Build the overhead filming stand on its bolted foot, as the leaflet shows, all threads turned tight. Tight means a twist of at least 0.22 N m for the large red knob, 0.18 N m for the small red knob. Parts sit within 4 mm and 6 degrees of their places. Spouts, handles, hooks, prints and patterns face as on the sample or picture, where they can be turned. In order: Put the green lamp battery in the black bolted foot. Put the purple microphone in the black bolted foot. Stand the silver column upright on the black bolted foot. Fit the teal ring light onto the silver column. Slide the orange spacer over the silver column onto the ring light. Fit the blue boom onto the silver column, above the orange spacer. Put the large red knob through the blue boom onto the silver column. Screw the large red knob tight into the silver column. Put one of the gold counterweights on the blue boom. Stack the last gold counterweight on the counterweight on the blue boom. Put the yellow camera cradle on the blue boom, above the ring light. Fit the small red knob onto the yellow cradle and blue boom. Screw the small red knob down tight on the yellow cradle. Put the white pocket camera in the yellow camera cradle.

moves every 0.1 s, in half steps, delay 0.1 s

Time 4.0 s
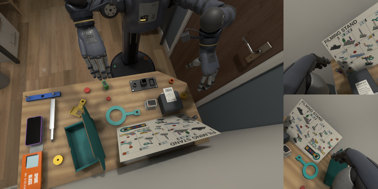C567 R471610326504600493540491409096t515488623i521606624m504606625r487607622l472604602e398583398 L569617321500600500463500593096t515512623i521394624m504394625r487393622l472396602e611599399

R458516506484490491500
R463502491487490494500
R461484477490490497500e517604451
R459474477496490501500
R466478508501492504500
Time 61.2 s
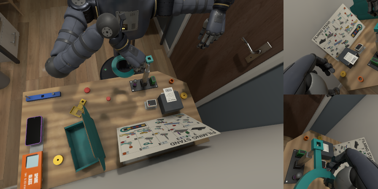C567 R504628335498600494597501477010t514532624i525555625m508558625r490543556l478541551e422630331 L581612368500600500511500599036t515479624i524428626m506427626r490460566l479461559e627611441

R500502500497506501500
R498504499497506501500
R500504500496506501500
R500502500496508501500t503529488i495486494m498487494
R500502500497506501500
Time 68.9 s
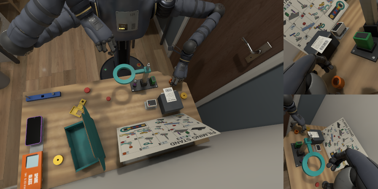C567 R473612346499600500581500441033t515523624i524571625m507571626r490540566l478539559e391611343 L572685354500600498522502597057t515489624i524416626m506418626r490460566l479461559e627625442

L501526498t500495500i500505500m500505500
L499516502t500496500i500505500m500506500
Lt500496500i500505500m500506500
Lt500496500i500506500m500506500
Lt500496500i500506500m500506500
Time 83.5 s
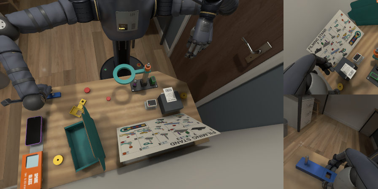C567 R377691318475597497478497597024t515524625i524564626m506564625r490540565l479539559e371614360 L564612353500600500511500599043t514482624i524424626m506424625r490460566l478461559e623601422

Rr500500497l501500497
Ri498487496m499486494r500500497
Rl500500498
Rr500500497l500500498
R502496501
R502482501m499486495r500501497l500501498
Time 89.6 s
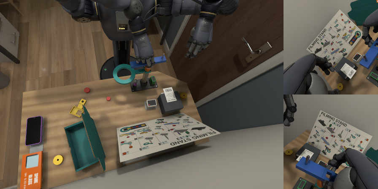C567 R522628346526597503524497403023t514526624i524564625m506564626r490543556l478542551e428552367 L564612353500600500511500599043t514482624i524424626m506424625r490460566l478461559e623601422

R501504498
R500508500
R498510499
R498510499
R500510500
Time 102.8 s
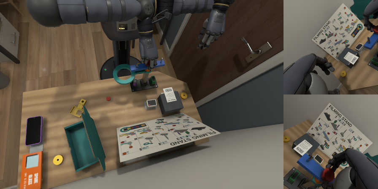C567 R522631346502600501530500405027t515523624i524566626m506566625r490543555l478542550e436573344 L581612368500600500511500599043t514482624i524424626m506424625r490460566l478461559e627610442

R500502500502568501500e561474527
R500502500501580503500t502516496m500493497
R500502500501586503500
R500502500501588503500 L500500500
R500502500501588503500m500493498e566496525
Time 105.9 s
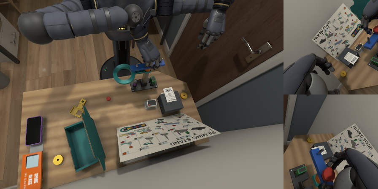C567 R522632346501600501582499443041t515519624i523575625m507575625r490541566l479539559e425586338 L581612368500600500511500599043t514482624i524424626m506424625r490460566l478461559e627610442

R500500500498404499500
R500502500500404500500
R501500498500402500500
R501500498499400497500
R500502500499398497500
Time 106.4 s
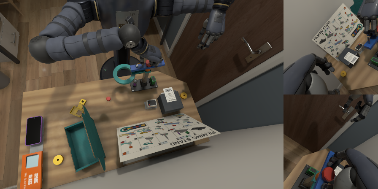C567 R522631346501600501595499530041t515519624i523575625m507575625r490541566l479539559e422604332 L581612368500600500511500599043t514482624i524424626m506424625r490460566l478461559e627610442

R499502502498398499500e576530490
R501500503498398499500
R502500501498398499500e589496505
R500502500498400499500e589478511
R500498500496402499500e583466518
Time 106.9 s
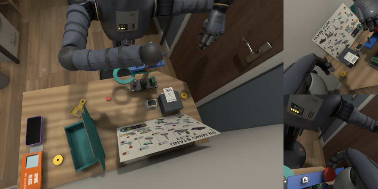C567 R522632346501600502531498595041t515519624i523575625m507575625r490541566l479539559e443612330 L581612368500600500510500599043t514482624i524424626m506424625r490460566l478461559e627610442

R500498500498434499500e554468515
R500500500498474499500
hold
hold
hold
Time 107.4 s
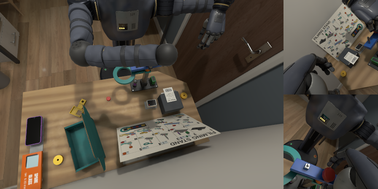C567 R522632346502600501492499600041t515519624i523575625m507575625r490541566l479539559e454606333 L581612368500600500511500599043t514482624i524424626m506424625r490460566l478461559e627610442

hold
R501498504t500505500i500495500m500495500
R501496504
R501496503500502500500i500495500m500495500
R501498503500504500500t500504500i500495500m500495500
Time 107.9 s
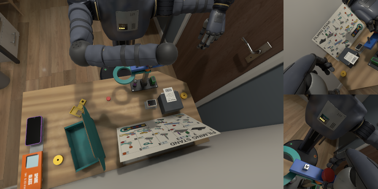C567 R522631347502600501492499600033t515523624i523571625m507571625r490541566l479539559e454606333 L581612368500600500511500599043t514482624i524424626m506424625r490460566l478461559e627610442

Rt500499500i500495500m500495500
R500500500500502500500t499500500i500499500m500499500
R498500499500504500500t500507499i500498499m500498499
R498500499500510500500t501514497i500497499m500497498r500500497l500500497
R500500500500528500500t502516496i499494498m499494497
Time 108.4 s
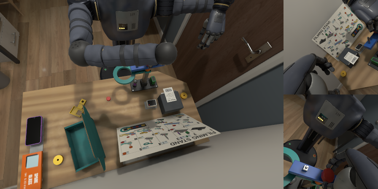C567 R522631347502600501496499600030t515523624i524568625m507568625r490541566l479539559e453606332 L581612368500600500511500599043t514482624i524424626m506424625r490460566l478461559e627610442

R500500500500550500500r500500497l501500497e454498492
R498500499502576501500i499492498m500492498r500500497l501501498
R498500499502596501500m500492498l501501498e405486495
R498500499502606501500r500500497l500500498
R497500501500608500500l500500498e402466511
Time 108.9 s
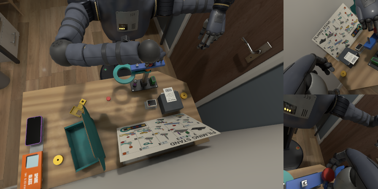C567 R522631347501600501557499582028t514525624i524568625m506568625r490541561l479540555e439605331 L581612368500600500511500599043t514482624i524424626m506424625r490460566l478461559e627610442

R499498502501606498500t503514497r500501497l500500498e414448521
R500500500503602499500
R500500500503598499500i499493499m500493498r500501498l500501498e454422538
R499500502502592501500
R499500502502590501500
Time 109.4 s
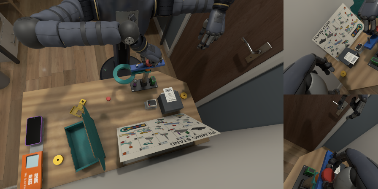C567 R522631347502600501600498501028t515524624i524568625m506567625r490542557l478541552e419590337 L581612368500600500511500599043t514482624i524424626m506424625r490460566l478461559e627610442

R500500500502590501500r500501499l500501499
R500500500501592503500e538408554
R500500500501600503500
R500500500501606503500e581418563
R500500500502608501500
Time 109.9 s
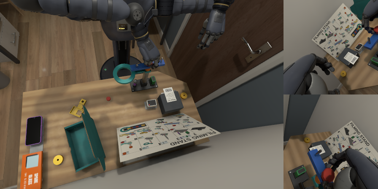C567 R522631347502600501564500423028t515524624i524567625m506567625r490542556l478542551e425567350 L581612368500600500511500599043t514482624i524424626m506424625r490460566l478461559e627610441

R500500500502608501500e602448561
R499500502501608503500
R501500503503610503500
R501500503504608501500e591526497
R501500503504608501500e578562453
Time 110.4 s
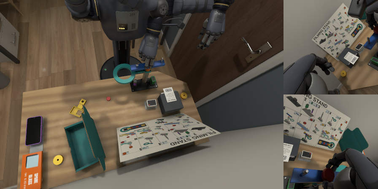C567 R522631347502600500469501405028t515524624i524568626m506568625r490542556l478542551e451555365 L581612368500600500511500599043t514482624i524424626m506424625r490460566l478461559e627610441

R500500500504608501500e568582437
R500500500504604501500e557568457
R499500502504592501500e541548475
R499500502502580501500e531524495
R499500502502566501500e523488526
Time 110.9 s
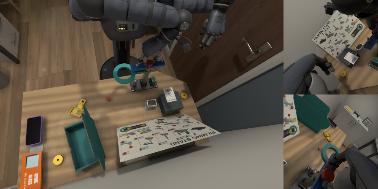C567 R522631347501600500405502469028t515524624i524567626m506567625r490542556l478542551e468570355 L582612368500600500511500599043t514482624i524424626m506424625r490460566l478461559e627610441

R500500500503538499500
Re503490511
hold
hold
R500500500500494500500t502510498i499495499m500496499
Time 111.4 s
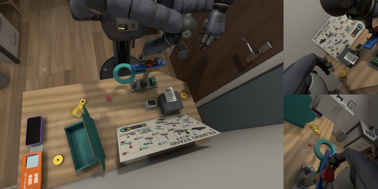C567 R522632347502600501400502492028t515524624i524567626m506567625r490542556l478542551e471569359 L581612368500600500511500599043t514482624i524424626m506424625r490460566l478461559e627610442

R500500500500488500500t500502500i500499500m500499500e495506490
R499500502498476499500t500499500i500501500m500501500e488516477
R498500499499458497500t499498500i500502500m500503500e482518471
R498500499499428497500t499497500i500503500m500504500
R500500500498404499500t499495500i500506500m500506500r500500501l500500501
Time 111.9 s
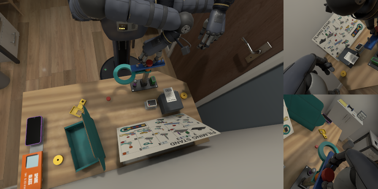C567 R522632347502600501406502467033t515522624i524570626m507570625r490542556l478542551e469571355 L581612368500600500511500599043t514482624i524424626m506424625r490460566l478461559e627610442

R499498502498394499500t500497500r500500503l500498504
R499498502498392499500r500499503l501497504e435484488
R498500499498392499500r500498507l501499503
R498500499498392499500l500500502e415506471
R500500500498392499500r500500504l500500502
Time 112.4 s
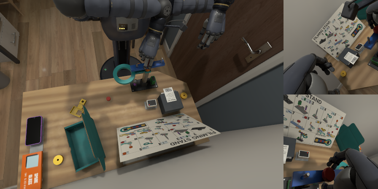C567 R522631347502600501478501403042t515518624i524575626m507575625r490541562l479540555e453569351 L581612368500600500511500599043t514482624i524424626m506424625r490460566l478461559e627610441

R500500500498394499500r500500502e406550452
R498502499498394499500r500500502l500500502
R498502499498392499500
R498500499501396498500l500500502e422572469
R498500499501400498500l501499502
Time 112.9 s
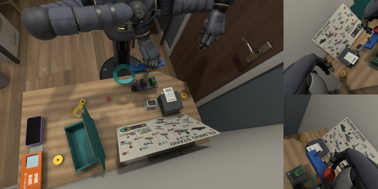C567 R522632347501600500571499430042t515518624i524575626m507575625r490540566l478540558e429582339 L581612368500600500511500599043t514482624i524424626m506424625r490460566l478461559e627610442

R500500500498402499500
R501500498498406499500
R501500498500406500500
R501502498500402500500
R502502501498398499500
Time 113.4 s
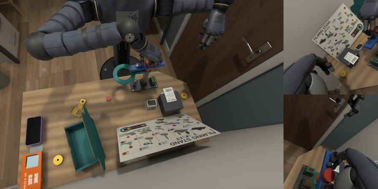C567 R522631347501600501599499512042t515518624i524575626m507575625r490540566l479539559e421601333 L581612368500600500510500599043t514482624i524424626m506424625r490460566l478461559e627610442

R500500500499396497500
R500500500498392499500
R500500500498390499500
R502500501498390499500e601502506
R502502501496390499500e585460516
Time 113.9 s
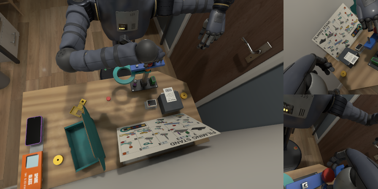C567 R522631347502600502543498590042t515518624i524575626m507575625r490540566l479539559e440614330 L581612368501600500511500599043t514482624i524424626m506424625r490460566l478461559e627610441

R500500500496408499500e569438520
R499498502497450501500
hold
hold
R499500497
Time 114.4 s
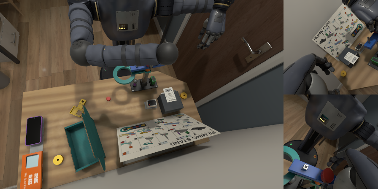C567 R522631347502600501491499600042t515518624i524575626m507575625r490540566l479539559e454606333 L581612368500600500511500599043t514482624i524424626m506424625r490460566l478461559e627610441

Rt500505500i499494500m500495500
R498500499498502499500
R497500497t500505500i500493500m500495500
R497500497501502498500t500504500i500494500m500495500
R499500497500504500500t500504500i500498500m500494500
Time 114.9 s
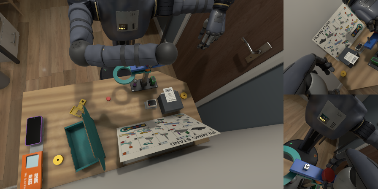C567 R522631347502600500492500600031t515523625i524569626m506570626r490540566l479539559e454606333 L581612368500600500511500599043t514482624i524424626m506424625r490460566l478461559e627610441

Rt500504499i500497499m500498499
R500500500500504500500t501510498i499495498m500497498r500500498l500501498
R500500500500504500500t502515496i499492498m499494497r500500497l501500497
R498500499500514500500l501500497e486494498
R498498499500534500500t502515497i499491498m500493498r500500497l501500497
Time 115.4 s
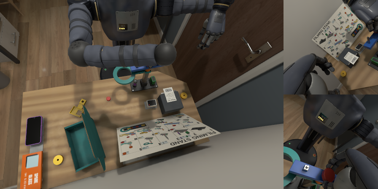C567 R522632347502600500497500600028t514525624i524568626m506568625r490540564l479539557e453606332 L581612368500600500511500599043t514482624i524424626m506424625r490460566l478461559e627610442

R499498502500556500500t502512497i499491498m500494498r500500497
R497500501503582499500t503510498i499492498m500495499l500500498e419494491
R498500499503600499500t503512497r499500497l500500498
R498500499503608499500t503514497i498492498m500494498l500500498e400474506
R498500499503608499500i498491498r500501497l500501498
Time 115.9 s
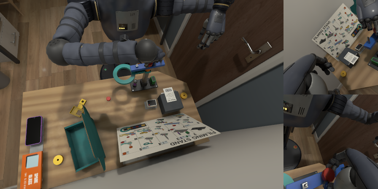C567 R522632347502600500562499579028t514525624i524567626m506568625r490540560l479539554e436604331 L581612368500600500511500599043t514482624i524424626m506424625r490460566l478461559e627610442

R498500499502604501500t504514497e421444525
R500500500502602501500r500501498l500501499
R499500502503596499500r500501499l500501499
R497500501501592498500e479410546
R498500499500590500500t503512497i499491498r499501499l500501499e502392559
